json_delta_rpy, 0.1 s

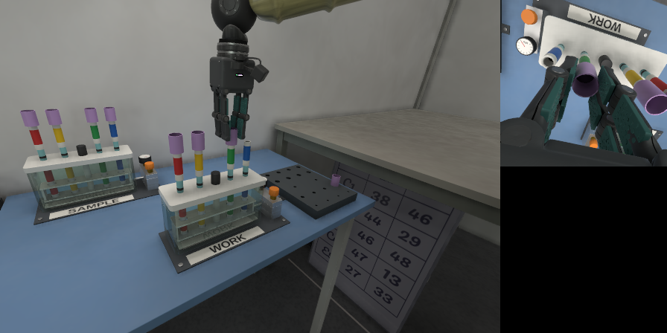R 709 -33 1112, 0 1 -100, -2 100 1, 26. Camera 272 218 1244, 74 -53 -40, -56 -83 6

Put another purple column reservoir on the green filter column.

{"arm": {"position": {"x": -0.3, "y": 0.8, "z": -2.9}, "grip": 0.00}}
